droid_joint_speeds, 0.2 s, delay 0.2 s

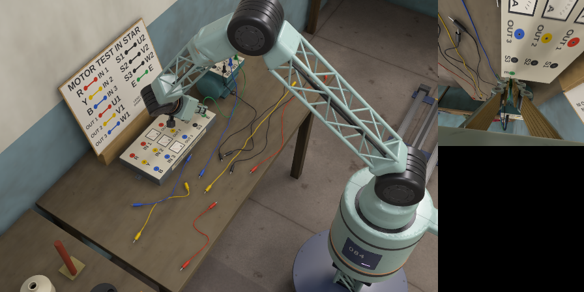R joints 74 43 103 -49 59 140, 13 -749 903, -67 0 -74, 1 -100 0, 10. Torso joints 41. Base. Camera 1029 17 2281, -51 -35 -78, -55 83 -1

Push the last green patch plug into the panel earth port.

[0.00, 0.01, -0.01, 0.01, 0.01, 0.00, 1.00, 0.000, 0.000, 0.000, 0.00]
